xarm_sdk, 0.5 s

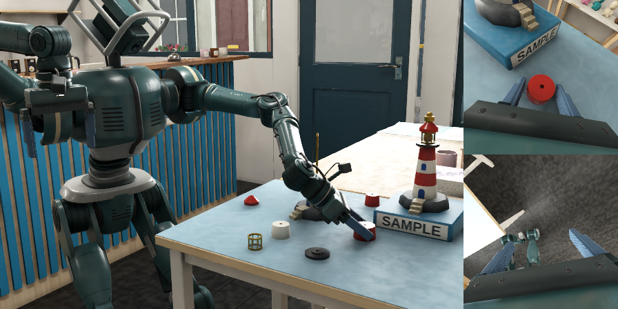R 411 -298 275, 0 0 -100, 0 -100 0, 110. L 691 313 21, 52 56 -64, 74 -68 0, 59. Base. Camera 1436 -620 497, -78 57 -24, 59 80 -3
right.set_servo_cartesian([410.9, -298.0, 274.6, -180.0, 0.0, 0.0])
right.set_gripper_position(850)
left.set_servo_cartesian([691.2, 312.8, 21.0, 179.8, -49.9, 47.6])
left.set_gripper_position(455)
base.move(0.0, 0.0, 0.0)

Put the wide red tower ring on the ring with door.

right.set_servo_cartesian([411.0, -298.0, 274.6, -180.0, 0.0, 0.0])
left.set_servo_cartesian([690.9, 312.0, 28.6, 180.5, -50.0, 47.0])
left.set_gripper_position(318)
base.move(-0.1, 0.0, 0.0)
